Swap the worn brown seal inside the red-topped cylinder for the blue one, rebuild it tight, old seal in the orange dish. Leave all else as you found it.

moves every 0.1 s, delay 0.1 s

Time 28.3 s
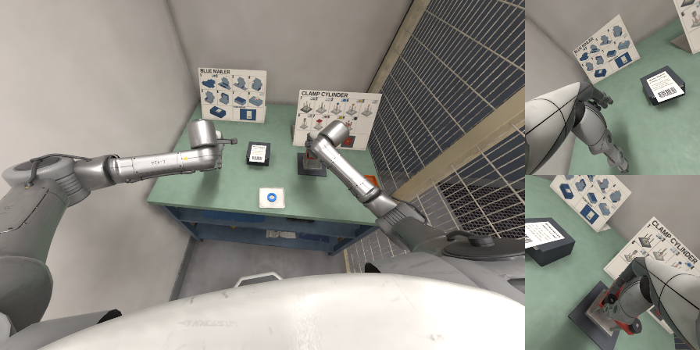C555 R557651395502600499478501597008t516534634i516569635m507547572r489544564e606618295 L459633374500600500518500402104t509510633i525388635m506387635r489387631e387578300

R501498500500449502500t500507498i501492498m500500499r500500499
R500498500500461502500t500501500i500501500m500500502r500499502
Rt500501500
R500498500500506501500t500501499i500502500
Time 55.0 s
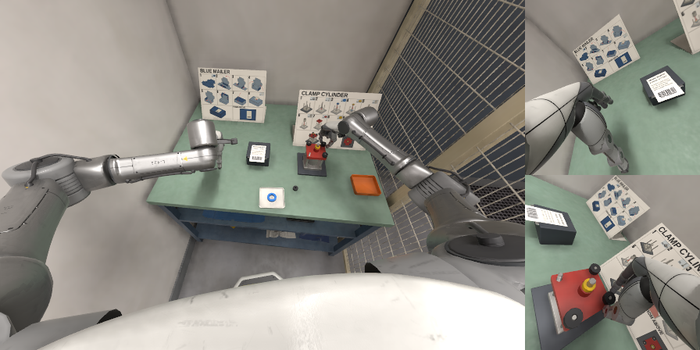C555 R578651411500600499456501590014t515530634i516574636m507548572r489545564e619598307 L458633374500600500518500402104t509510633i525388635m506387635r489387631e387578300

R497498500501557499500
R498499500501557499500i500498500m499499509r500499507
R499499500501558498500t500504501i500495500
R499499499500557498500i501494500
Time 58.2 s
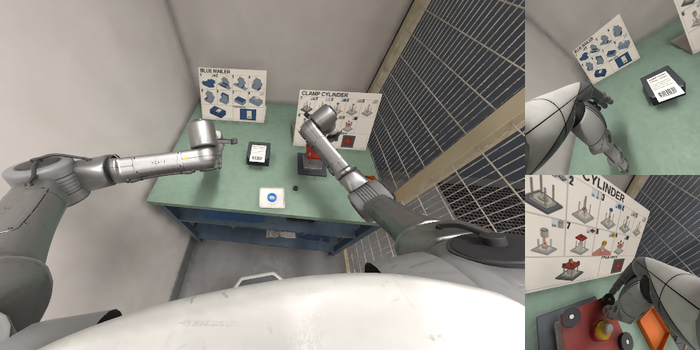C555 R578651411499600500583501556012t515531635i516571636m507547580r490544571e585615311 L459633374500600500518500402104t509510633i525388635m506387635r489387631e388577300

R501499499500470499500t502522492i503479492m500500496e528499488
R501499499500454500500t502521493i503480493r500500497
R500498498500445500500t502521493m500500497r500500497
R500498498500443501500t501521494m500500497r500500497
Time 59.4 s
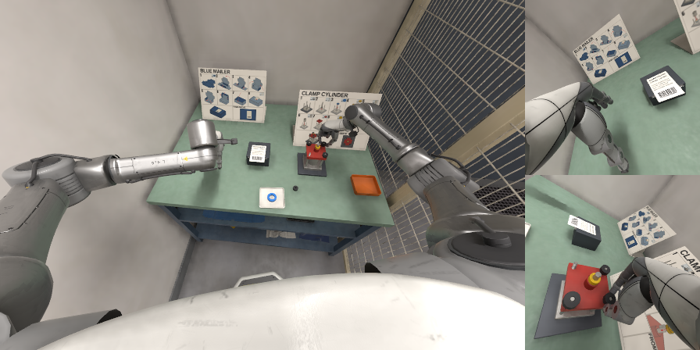C555 R578651411501600501416500555010t516533634i516571635m507547571r490544563e617592313 L459634374500600500518500402104t509510633i525388635m506387635r489387631e387578300

Rt500499500i500500499
Rt500499500
R499498499500500500500t500497500i500502500
R499498499
R499498499500506500500
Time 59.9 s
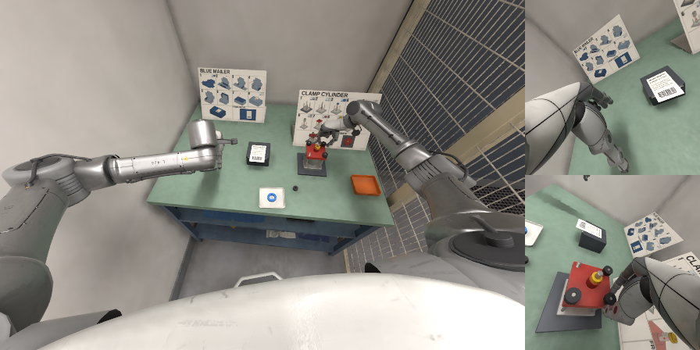C555 R578651411500600500413500550013t515531634i516573635m507547572r490544564e616590315 L459633373500600500518500402104t509510633i525388635m506387635r489387631e387578300

R499498498500517500500t500498500m500500504r500500503
R499499498500531499500i500499501m500500506r500499505e506518481
R499499498501544500500t500498501m500500502r500499505e497533476
R498499498501552500500i500499500m499500502r500500504
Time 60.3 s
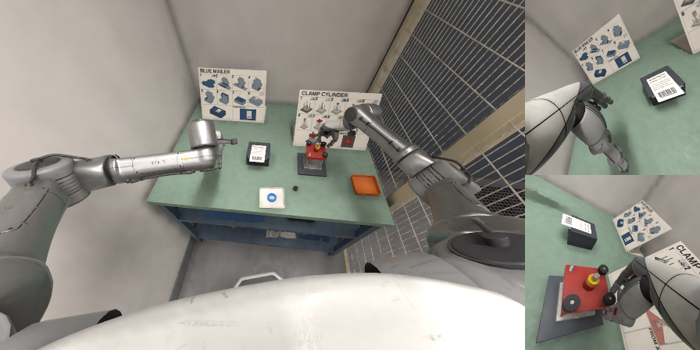C555 R578651411501600499428501569016t515529634i516574635m507547576r490544567e618594310 L459633373500600500518500402104t509510633i525388635m506387635r489387631e387578299

R498498499501555499500m499500502e473540485
R497498500502557499500
R498499500501557499500m500500502
R499500499501557498500t501504500i500498500m500500502r500500501
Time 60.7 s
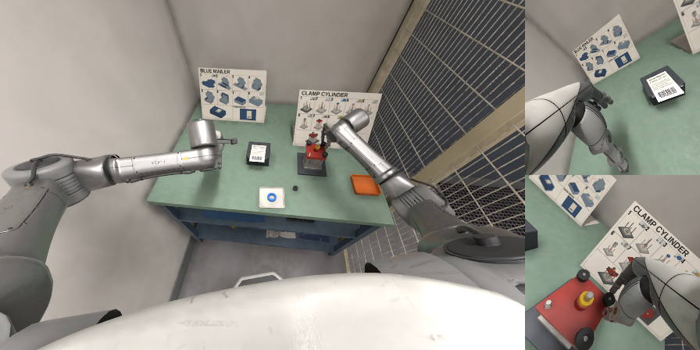C555 R578650411499600499498501600017t515527635i516574635m507547578r490544571e609610303 L458633374500600500518500402104t509510633i525388635m506387635r489387631e387578300

R499499499500557498500t501506500i500496500
R498498499500552498500t501506500
R498498499500541498500t500501499i500496500e458494525
R498499499500522498500t500501499i500496500
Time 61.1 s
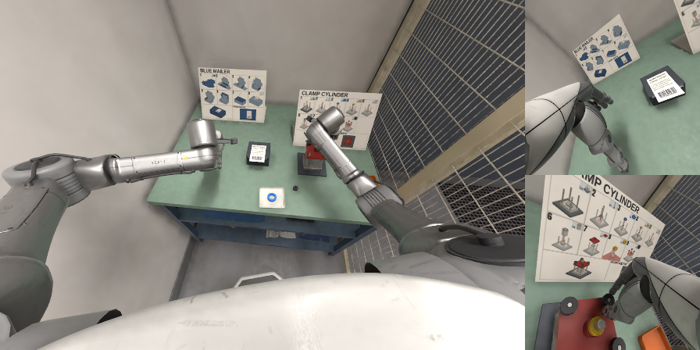C555 R578651411498600500571501570012t515530635i517571635m507547580r490544572e588616309 L459633374500600500518500402104t509510633i525388635m506387635r489387631e387577300

R499499499499497498500t501507498i500496499r500500499
R500500498499474499500t501514497i501491497m500500497r500500497
R501499498500456499500t502519495i503484495
R501499498500446500500t502518495m500500496r500500497e551493480
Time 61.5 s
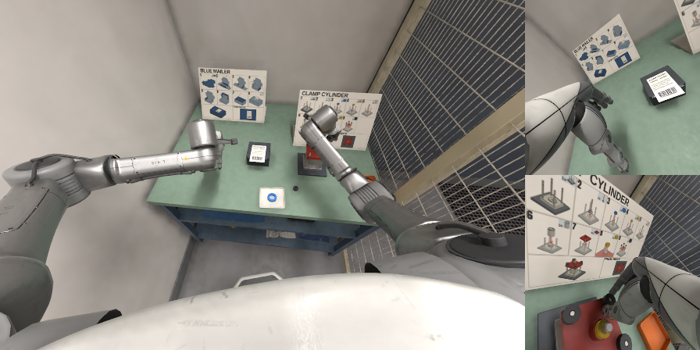C555 R578651411500600500573500569010t516532634i516569635m507547579r490544570e587616309 L459634373500600500518500402104t509510633i525388635m506387635r489387631e388578299

R500499499500443501500t501517495i502484495m500500497r500500497
R500499499500443501500t501517495m500500497r500500497
R500499499500442501500t501516495m500500497r500500497
R500499498500442502500t501516495m500500497r500500497
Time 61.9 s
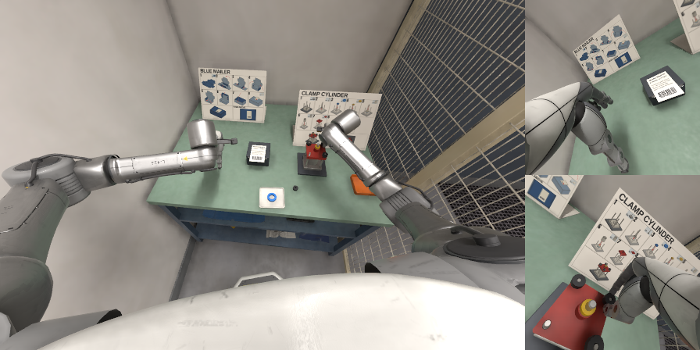C555 R578651412501600499501501600009t516533634i516569635m507547575r490544566e608611304 L458633374500600500518500402104t509510633i525388635m506387635r489387631e387578300

R501499498499443502500t501516495m500500497r500501497
R501499498500448502500t500509498i501491498m500500499r500500499
R500499499500459502500t500501500i500499500m500500502r500500502
R499499499500478501500t500499500i500499500
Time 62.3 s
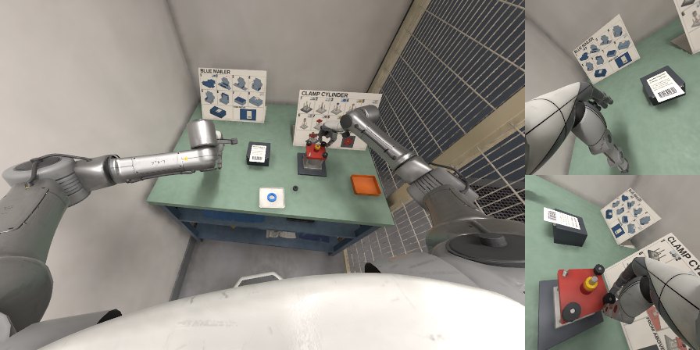C555 R578651411501600500428501570009t516534634i516570635m507547571r490544563e618595310 L458633374500600500518500402104t509510633i525388635m506387635r489387631e387578300

R499499498499503501500t500499500i500500499
R500499498499526501500t500499500
R500498498500542500500t500499500i500501500e503523478
R498498498501551500500t499497500i500502500
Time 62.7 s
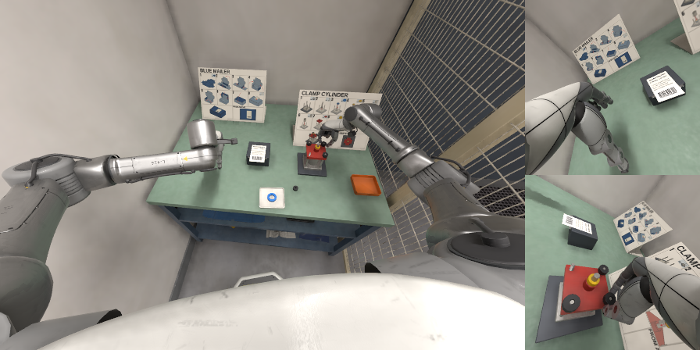C555 R578651411500600499427501568012t515532634i516572635m507547574r490544565e618593310 L459634373500600500518500402104t509510633i525388635m506387635r489387631e387578299

R497498498501555500500
R498498500501557499500i500501500
R498499500501558498500
R498499500501557498500t501503500i500498500m500500507r500499506
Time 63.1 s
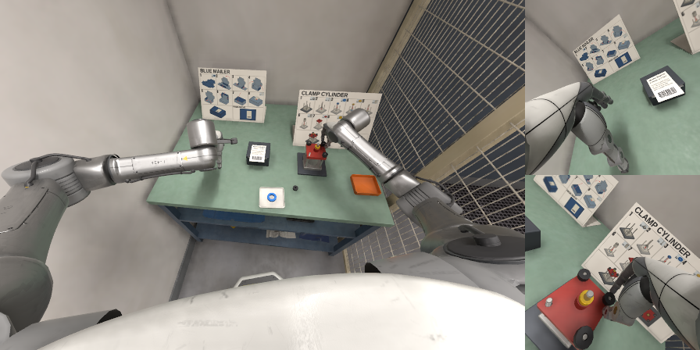C555 R578651411499600498496502600015t515529634i516574635m507547574r490544565e612607304 L458633374500600500518500402104t509510633i525388635m506387635r489387631e387577300

R498499500501557498500t501505500i500495500
R499498499500553498500
R498498499500543498500t500500499i500495500
R499498499500525498500t500503499i500499500
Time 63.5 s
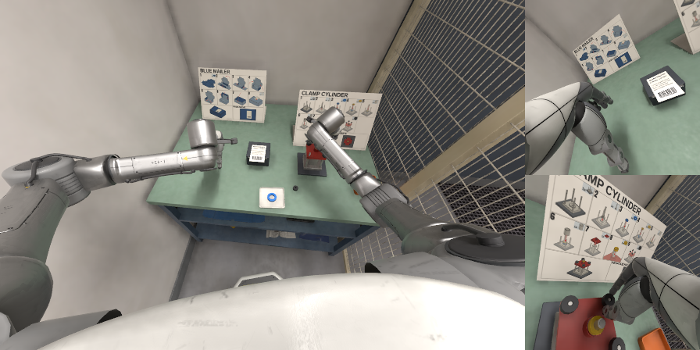C555 R578651411498600500570501572012t515531635i516571635m507547580r490543571e591615309 L459633374500600500518500402104t509510633i525388635m506387635r489387631e387578300

R499499499500499498500t501509498i501494498m500500498r500501499
R500499499499476499500t501515496i502488496m500500496r500500497
R501499498499458500500t502518495i503484495r500500497e540497483
R500499498500447500500t501517495m500500497r500500497
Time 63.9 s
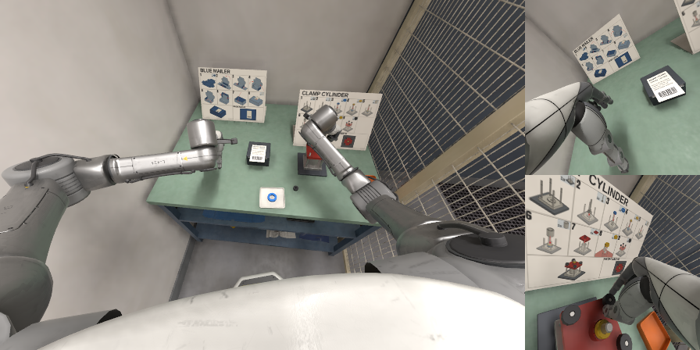C555 R578651411500600500574500568010t516532634i517569635m507547578r490544570e589615310 L459633373500600500518500402104t509510633i525388635m506387635r489387631e388577300

R500499498500443500500t501516495m500500497r500500497
R500499499500442501500t501516495m500500497r500500497
R500499499500442502500t501515496m500500497r500500497
R500499498500443502500t501515496m500500497r500501497
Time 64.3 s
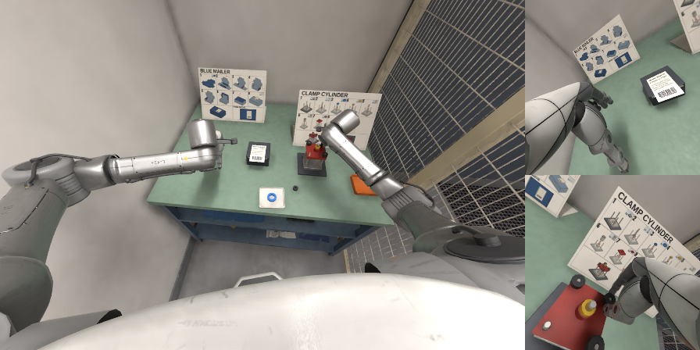C555 R578651411502600499503501600009t516534634i517569635m507547574r490543565e609610304 L459633374500600500518500402104t509510633i525388635m506387635r489387631e387578300

R500499498500445502500t501515496i502484495m500500497r500501497
R500499498499448502500t501510497i501489497r500500499
R500499499499458502500t500502499i500497499m500500501r500499501
R499498499500474502500t500499500i501500500m500500502r500499502
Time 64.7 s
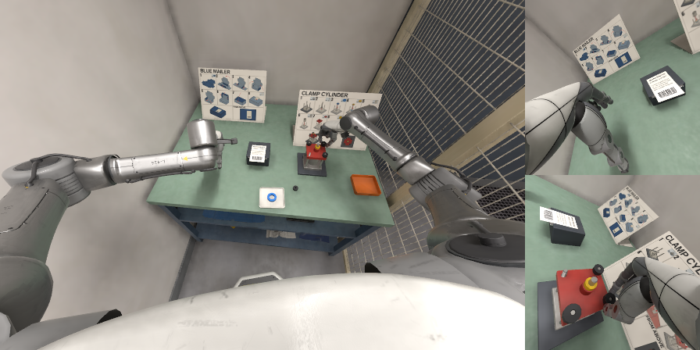C555 R578651411502600500430501572009t516534634i517570635m507547571r490544562e619594310 L458633374500600500518500402104t509510633i525388635m506387635r489387631e387578300

R499498498500498501500t500499500i501500500
R499499498500521500500t500499500i501500500e502513488
R500499498500541500500t500499500i500501500e498529478
R499498498500552500500t500498500i500502500
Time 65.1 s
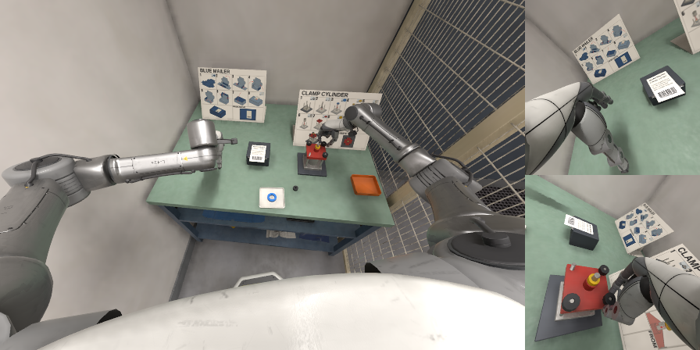C555 R578651411501600500425501566012t516532634i518572635m507547573r490543564e619593311 L459633373500600500518500402104t509510633i525388635m506387635r489387631e387578299

R498498499501557500500e476540483
R497499500502558499500
R498499500501558499500
R499499500501557499500t500501501i498499500m499500508r500500507
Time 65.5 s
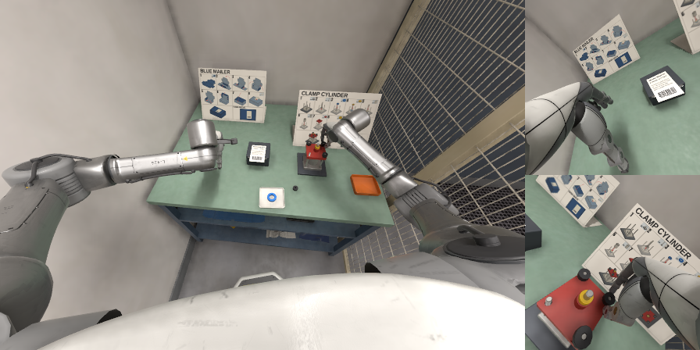C555 R578651411499600499494501600014t515530634i518574635m507547573r490543564e611609303 L458633374500600500518500402104t509510633i525388635m506387635r489387631e387578300

R499499499500557498500t501504501i499496500
R498498499500554498500
R497498499500544498500t500500499i500495500m500500501e456497526
R498499499500527498500t501505499i500498500
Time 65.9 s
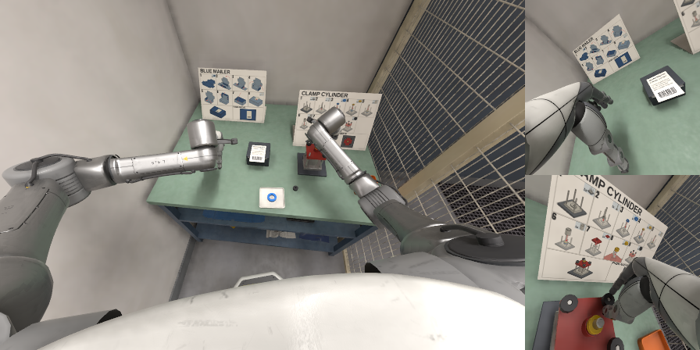C555 R578651411498600500569501573012t515531635i517571636m506547580r490543571e590616309 L459634374500600500518500402104t509510633i525388635m506387635r489387631e387578300

R500499499499502498500t501511497i501493498m500500498r500500499
R500499499499478499500t502517496i502487496m500500496r500500497
R501499499500459499500t502519494i502484494
R501498499500448500500t501518495m500500497r500500497e548494480
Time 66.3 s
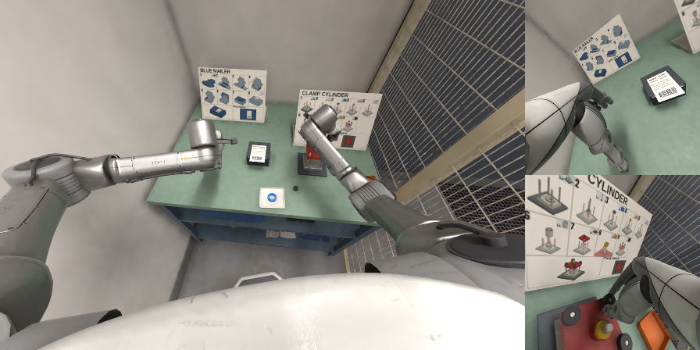C555 R578651411500600499575501567009t516533634i517569635m507547578r490543570e588616310 L459633373500600500518500402104t509510633i525388635m506387635r489387631e388577299

R500498498500443500500t501519494i502485495m500500497r500500497
R500499498500442501500t502518494m500500497r500500497
R500499498500442502500t502518495i503484495m500500497r500500497
R500498498500443502500t501517495m500500497r500501497
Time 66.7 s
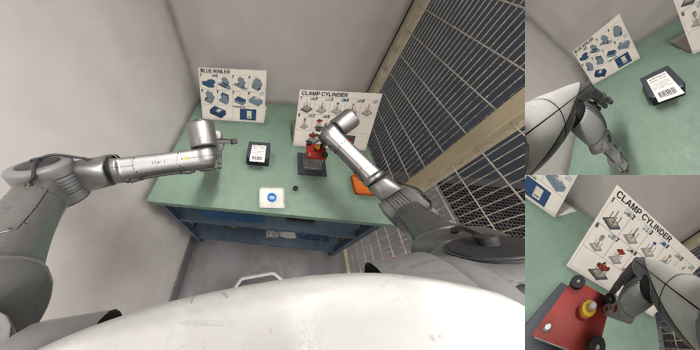C555 R578651411502600499505501600008t516534634i516570635m507547574r490543566e608611304 L459633374500600500518500402104t509510633i525388635m506387635r489387631e387577300

R500499499500444502500t501516495m500500497r500501497
R500499499500447502500t500511497i501488497r500500499
R500498499500457502500t500503499i500497499m500500501r500499501
R500498499500469502500t500499500i500501500m500500502r500499502
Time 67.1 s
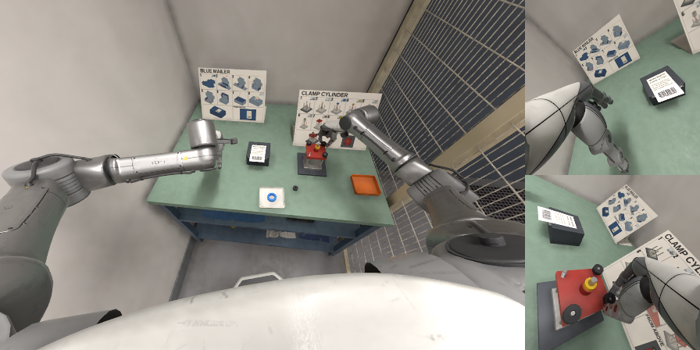C555 R578651411501600500431501573008t516534634i517570635m507547570r490544562e618595310 L458633374500600500518500402104t509510633i525388635m506387635r489387631e387578300

R499498499500483501500
Ri501500500
Rt500499500i500501500
R499498498t500498500i500502500
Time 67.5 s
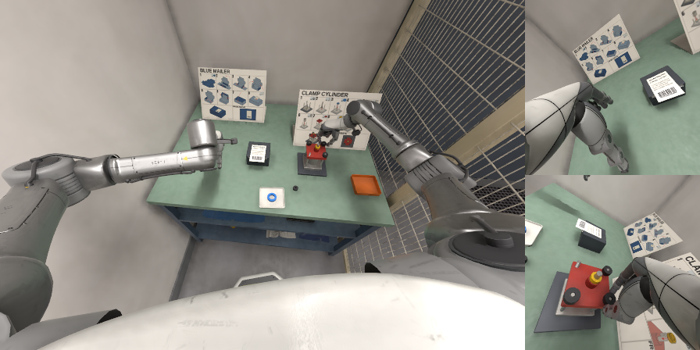C555 R578651411500600500413500550011t516532634i517572635m507547572r490543564e616591315 L459633373500600500518500402104t509510633i525388635m506387635r489387631e387577300

Rt500497500i500502500
Rt500498500
Rt500497500m500500504r500500503
R498498498i500499500m500500506r500500505
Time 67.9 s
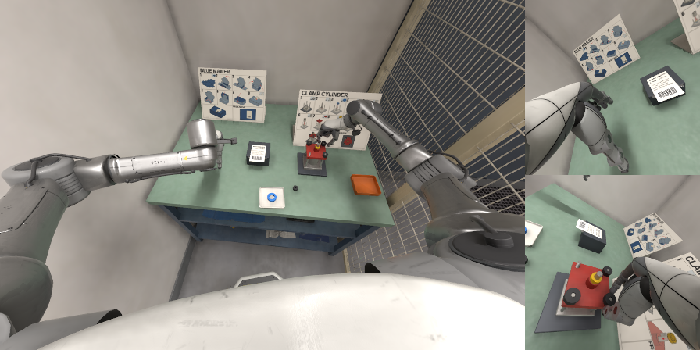C555 R578650411500600500413500550015t515530634i517575635m507547572r490543564e616591315 L459633374500600500518500402104t509510633i525388635m506387635r489387631e387577300

Rm500500502r500500505
Rm500500502r500500504
Ri499500500m500500502
R499499499
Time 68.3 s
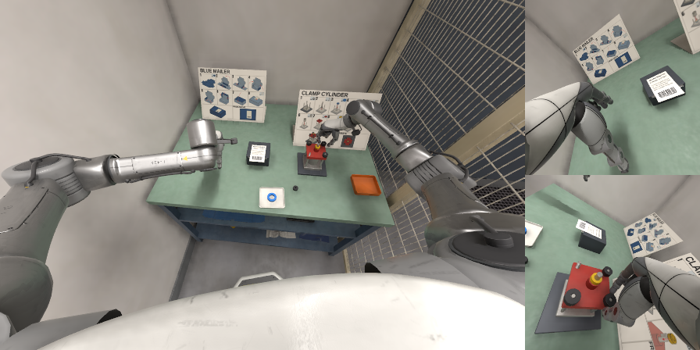C555 R578650411500600500413500550017t515528634i517574635m507547577r490543570e616591315 L459633374500600500518500402104t509510633i525388635m506387635r489387631e387577300

R499499499500507500500m500500502
R499499499500518500500m500500502
R500499498500532500500
R499498498500545500500
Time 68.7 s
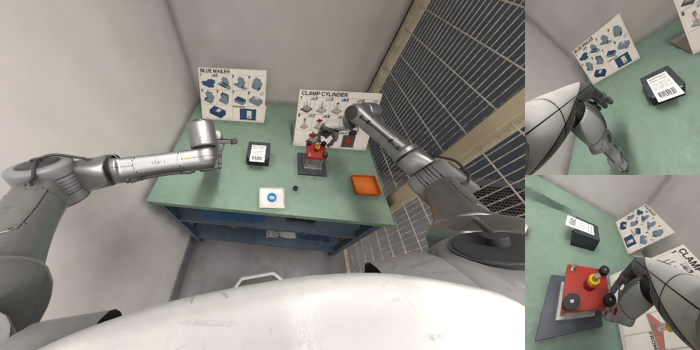C555 R578651411500600499424501565017t515528634i516575635m507547580r490543571e617592312 L459633373500600500518500402104t509510633i525388635m506387635r489387631e387577299

R498498498501552500500e490533479
R497498499502556499500
R497499499501557499500
R498499500501557499500
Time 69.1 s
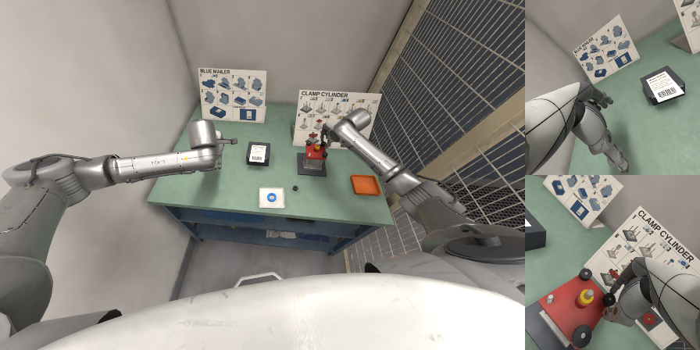C555 R578650411499600499490501599017t515528634i516575635m507547580r490543571e615604304 L458633374500600500518500402104t509510633i525388635m506387635r489387631e387578300

R498499500501557498500t500503500i500496500
R499499499500558498500t501505500i500495500
R498499499500551498500i500495500
R498499499500540498500t500501500i500495500e459496525
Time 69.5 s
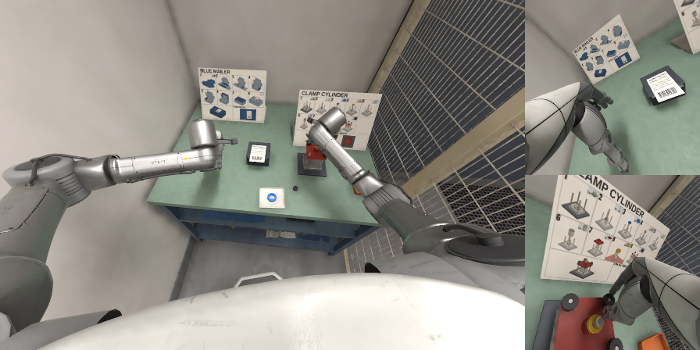C555 R578651411498600500566501575012t515531634i516571636m507547580r490543571e595615308 L459634374500600500518500402104t509510633i525388635m506387635r489387631e387578300

Rt500504499i501495499
R499499498499495498500t501511497i502489497m500500497r500501498
R500499498499471499500t502517495i503483494r500500497
R500499498500454500500t501515495m500500496r500500497
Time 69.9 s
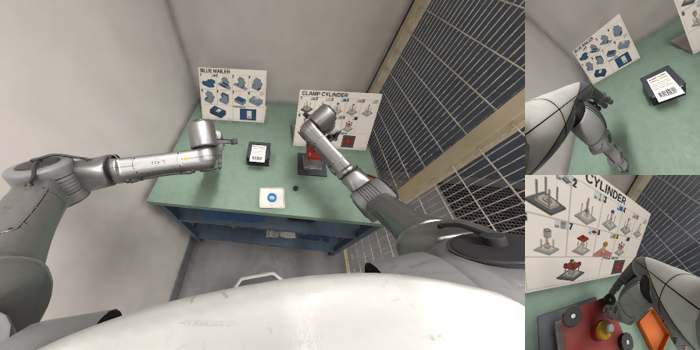C555 R578651411500600500576500564010t516533634i517570636m507547578r490544570e587614312 L459634373500600500518500402104t509510633i525388635m506387635r489387631e388578299

R500498498500446500500t501516495i502483494m500500497r500500497e550490480
R500498498500443500500t501516496m500500497r500500497
R500498498500443501500t501515496m500500497r500500497
R500499498500443502500t501516496m500500497r500500497
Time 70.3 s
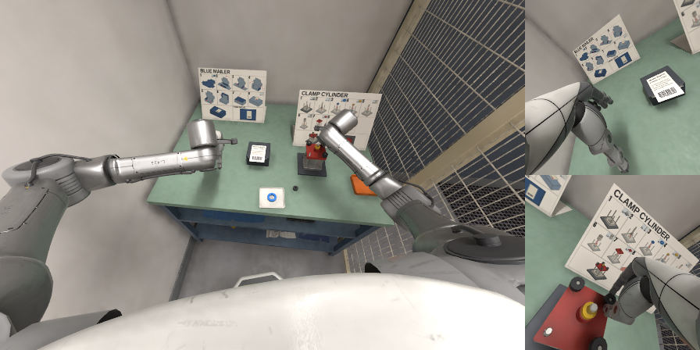C555 R577651411502600499509501600009t516533634i516569635m507547574r490543566e606611305 L459633374500600500518500402104t509510633i525388635m506387635r489387631e387578300

R500499498500443502500t501515496m500500497r500501497
R500499498499445502500t501515496m500500497r500501497
R500499498499451502500t501509498i502490498m500500499r500500499
R500498499500460502500t500501500i500499500m500500502r500499502
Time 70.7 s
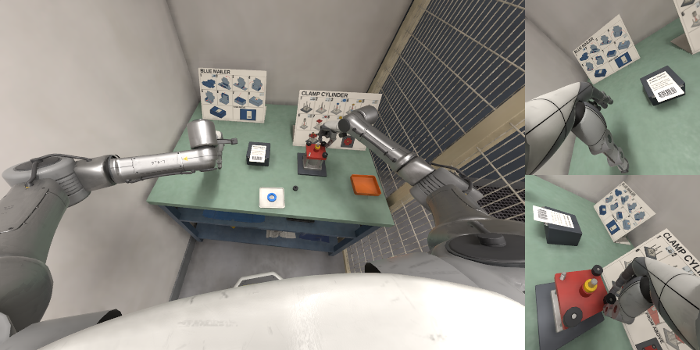C555 R577651411502600499434501575009t516533634i516569635m507547570r490544562e619595308 L458633374500600500518500402104t509510633i525388635m506387635r489387631e387578300

R500498499500478501500t500499500i500501500
R499499498500503501500
R499499498499526501500t500499500e501518485
R499498498500542500500i500501500e496533477
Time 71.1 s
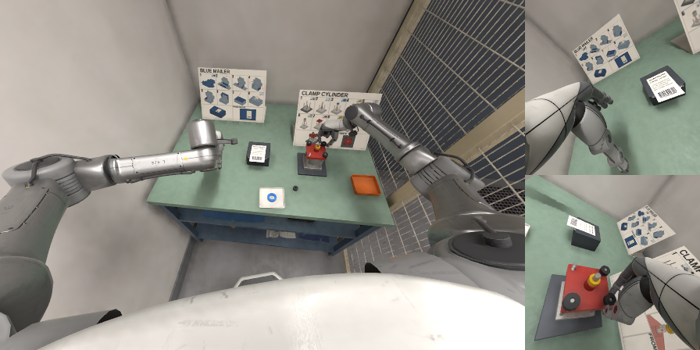C555 R578651411500600500422501563012t515531634i516572635m507547572r490543564e619590313 L459634373500600500518500402104t509510633i525388635m506387635r489387631e387578299

R499498498501551500500t500497500i500502500
R498498499501555500500
R498499500501557499500i500501499
R498499500501558499500
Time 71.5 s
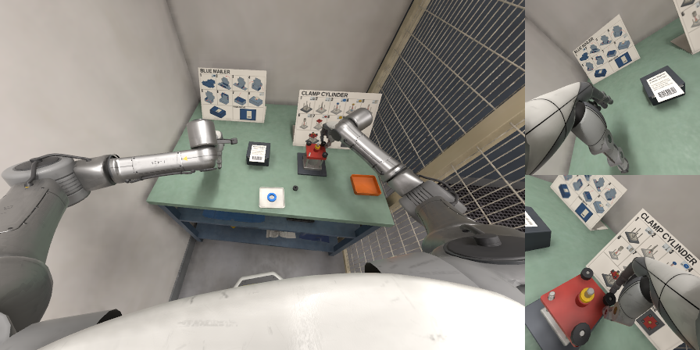C555 R578650411499600499485501599015t515529634i516574635m507547573r490543564e615604304 L458633374500600500518500402104t509510633i525388635m506387635r489387631e387578300

R498498500501558498500t501503500i500497500m499500508r500500507
R498498500500557498500t501505500i500498501
R498499499500553498500i500497500
R498499499500543498500t500499500i500495500
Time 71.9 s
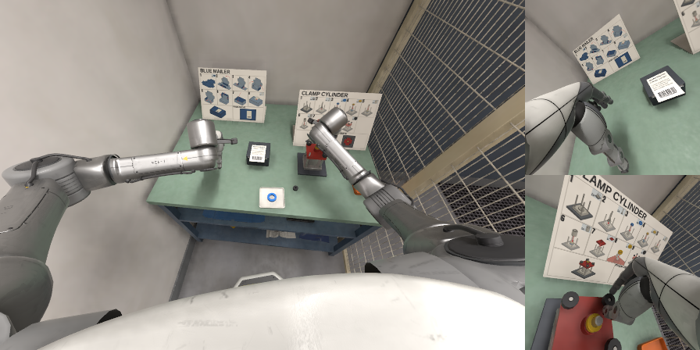C555 R578650411498600500563501577012t515531634i516572636m507547580r490543570e596615307 L459633374500600500518500402104t509510633i525388635m506387635r489387631e387578300

R498498499500524498500i500495500
R499498499499499498500t500503499i500499499
R500499498499476499500t501510498i501493498m500500498r500500499
R501499498500458500500t501516496i502487496m500500496r500500497e540498482
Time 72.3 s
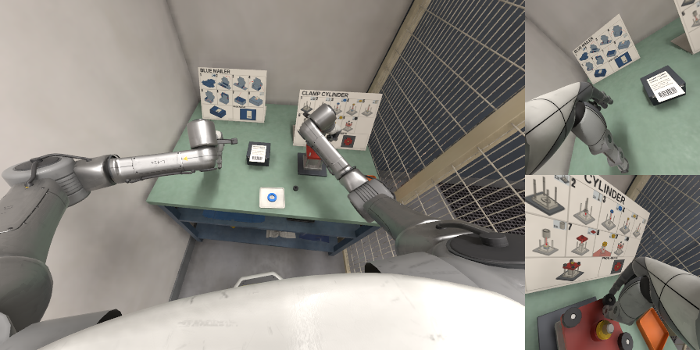C555 R578650411500600500578500563011t515532634i516571635m506547580r490543571e585615312 L459633373500600500518500402104t509510633i525388635m506387635r489387631e388577299

R500499498500448500500t501517495i502484495
R500499498500443500500t501516495i502484495m500500497r500500497
R500499499500442501500t501516496i503483495m500500497r500500497
R500499498500442502500t501515496m500500497r500500497
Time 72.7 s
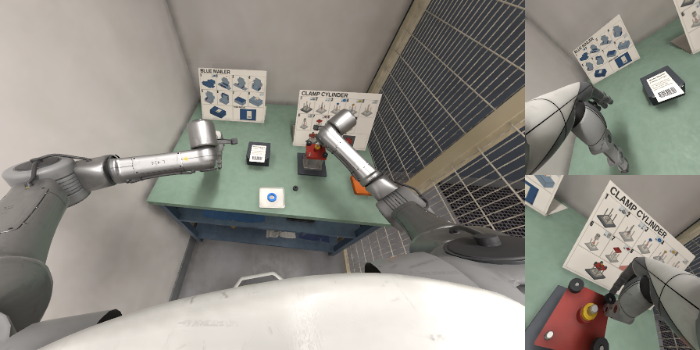C555 R577651411501600499513501599009t516534634i516570635m507547576r490543567e603613305 L459633374500600500518500402104t509510633i525388635m506387635r489387631e387578300

R500499498500443502500t501516495m500500497r500500497
R500499498500445502500t501515495i502484495m500500497r500501497
R500499499499449502500t500510497i501489497r500500499
R499499499499458502500t500502500i500497500m500500501r500500501
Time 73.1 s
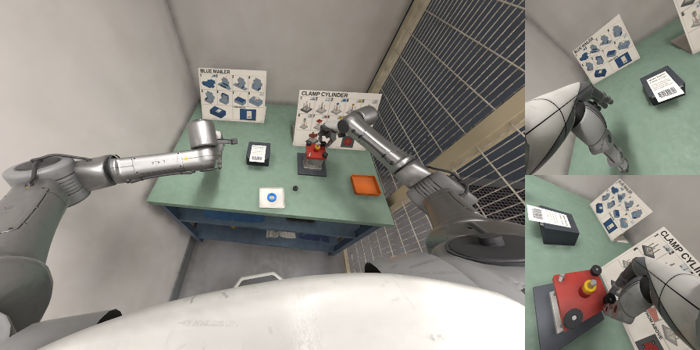C555 R578651411502600500437501577009t516534634i517570635m507548572r490544563e618598307 L458633374500600500518500402104t509510633i525388635m506387635r489387631e387578300

R499498499500474502500t500499500i501500500m500500502r500499502
R499499498500498501500i501501500m500500502
R499499498500521500500i500501500r500500501
R499498498500539500500t500500499i500501500e498528479
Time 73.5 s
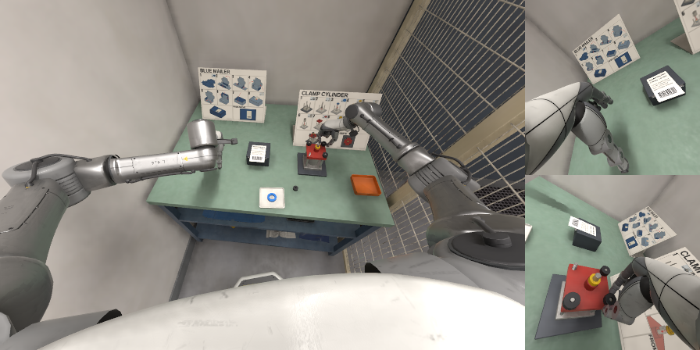C555 R578651411501600500421501561012t515532634i517572636m507547574r490543565e618591313 L459634373500600500518500402104t509510633i525388635m506387635r489387631e387578299

R499498498500550500500t500498500i500503500
R498499499501555500500e476542483
R497498500502557499500
R498499500501558499500t500497500m500500502r500500502
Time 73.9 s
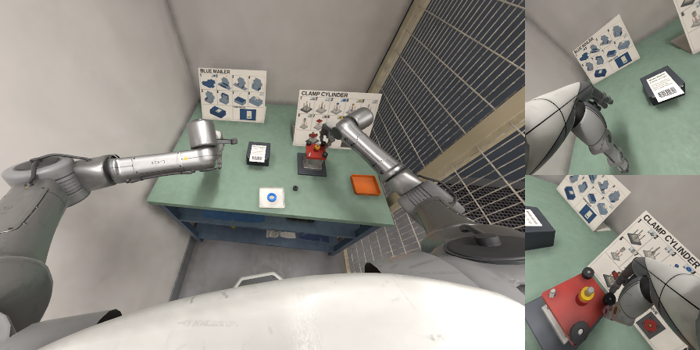C555 R578650411499600499481501598015t515530634i517575636m507547574r490543565e615604304 L458633374500600500518500402104t509510633i525388635m506387635r489387631e387577300

R499498500501558499500t500501501i499498500m500500506r500500506
R499499499501557498500t501504501i499495500
R498499499500555498500m500500504
R498499499500545498500t500501500i500494500e454496527
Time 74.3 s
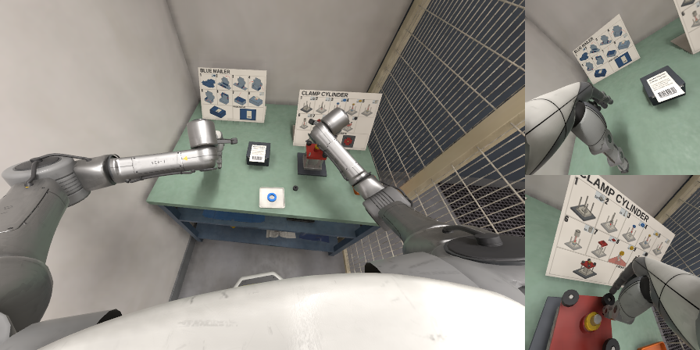C555 R578650411498600500568501574012t515531635i516571636m507547580r490543571e590616309 L459633374500600500518500402104t509510633i525388635m506387635r489387631e387577300

R498498499500529498500t500505498i500497499
R500498499499504498500t501511497i501490497m500500497r500500498
R500499499499481499500t502518495i502485495r500500497
R500498498500461499500t502518495i503483495m500500496r500500497
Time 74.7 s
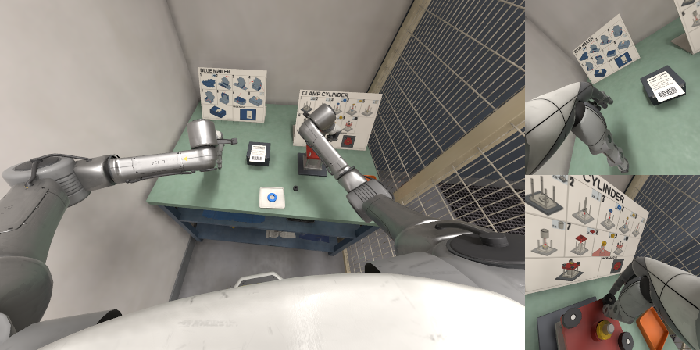C555 R578651411500600500575500566009t516533634i516570635m507547578r490543570e587616310 L459634373500600500518500402104t509510633i525388635m506387635r489387631e388578299

R500498498500449500500t502518495m500500497r500500497e548495480
R500499498500444501500t502517495m500500497r500500497
R500499499500442501500t501517495m500500497r500500497
R500499499500442501500t501516495m500500497r500500497
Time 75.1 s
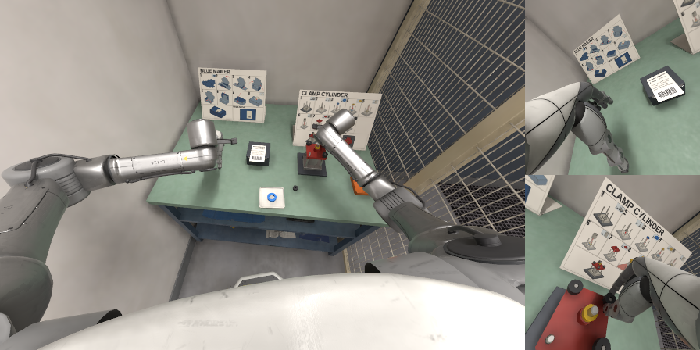C555 R577651411501600499518501598008t516534634i517570636m507547575r490543566e602614305 L459633374500600500518500402104t509510633i525388635m506387635r489387631e387578300

R499499499500442502500t501517495m500500497r500501497
R500499499500443502500t501517495m500500497r500501497
R500499499500446502500t501512497i502488497r500500499
R500498499500456502500t500503499i500497499m500500501r500499501
